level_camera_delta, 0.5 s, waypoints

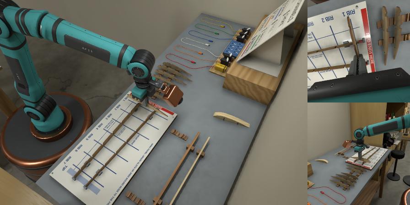R -66 762 620, 0 100 0, 55 0 83, 3. Camera 823, -3 77 63, 100 4 0

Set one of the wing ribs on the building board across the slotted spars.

R500514499500500500497
